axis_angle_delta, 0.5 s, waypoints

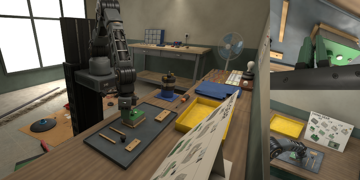R 489 -181 60, 0 -1 -100, -64 77 -1, 8. Base. Camera 932 -618 432, -62 69 -37, 74 67 2

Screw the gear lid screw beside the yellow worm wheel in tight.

position: 0.1 -0.1 0.0; rotation: 0.04 -0.03 1.00 6.0; gripper: 2.3
base: 0.0 0.0 0.0
